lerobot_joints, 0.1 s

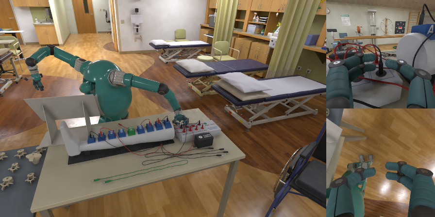R joints 115 97 -98 120 -71 83 -48, 370 -342 259, -1 1 -100, 0 -100 -1, 19, tips 0 -18 130, 12 17 131, -12 18 130. L joints -48 62 -60 61 -69 -112 -69, -180 698 94, 75 66 6, 67 -74 -7, 18, tips 0 18 130, 12 -17 131, -12 -16 131. Torso joints 475. Base. Camera 865 1335 912, -69 -54 -49, -63 78 2
{"right_j1.pos": 114.6, "right_j2.pos": 97.4, "right_j3.pos": -98.2, "right_j4.pos": 119.8, "right_j5.pos": -71.2, "right_j6.pos": 82.5, "right_j7.pos": -48.1, "right_grip.pos": 15, "right_thumb_x.pos": 0.0, "right_thumb_y.pos": -18.2, "right_thumb_z.pos": 129.7, "right_index_x.pos": 11.5, "right_index_y.pos": 17.1, "right_index_z.pos": 130.8, "right_middle_x.pos": -11.5, "right_middle_y.pos": 17.7, "right_middle_z.pos": 130.4, "left_j1.pos": -48.2, "left_j2.pos": 62.1, "left_j3.pos": -59.7, "left_j4.pos": 61.5, "left_j5.pos": -68.9, "left_j6.pos": -112.4, "left_j7.pos": -68.6, "left_grip.pos": 14, "left_thumb_x.pos": 0.0, "left_thumb_y.pos": 17.9, "left_thumb_z.pos": 129.9, "left_index_x.pos": 11.5, "left_index_y.pos": -16.9, "left_index_z.pos": 130.6, "left_middle_x.pos": -11.5, "left_middle_y.pos": -16.5, "left_middle_z.pos": 130.9, "t1.pos": 475.3, "forward.pos": 0.0, "left.pos": 0.0, "turn_left.pos": 0.0}

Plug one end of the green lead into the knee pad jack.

{"right_j1.pos": 114.5, "right_j2.pos": 97.3, "right_j3.pos": -98.3, "right_j4.pos": 119.7, "right_j5.pos": -71.2, "right_j6.pos": 82.6, "right_j7.pos": -48.1, "right_grip.pos": 15, "right_thumb_x.pos": 0.0, "right_thumb_y.pos": -19.0, "right_thumb_z.pos": 129.7, "right_index_x.pos": 11.5, "right_index_y.pos": 16.8, "right_index_z.pos": 130.8, "right_middle_x.pos": -11.5, "right_middle_y.pos": 17.6, "right_middle_z.pos": 130.5, "left_j1.pos": -55.5, "left_j2.pos": 69.1, "left_j3.pos": -57.3, "left_j4.pos": 73.5, "left_j5.pos": -67.3, "left_j6.pos": -115.0, "left_j7.pos": -69.8, "left_grip.pos": 15, "left_thumb_x.pos": 0.0, "left_thumb_y.pos": 18.9, "left_thumb_z.pos": 130.1, "left_index_x.pos": 11.5, "left_index_y.pos": -18.2, "left_index_z.pos": 130.8, "left_middle_x.pos": -11.5, "left_middle_y.pos": -17.7, "left_middle_z.pos": 131.1, "t1.pos": 475.2, "forward.pos": -0.1, "left.pos": 0.1, "turn_left.pos": 0.0}
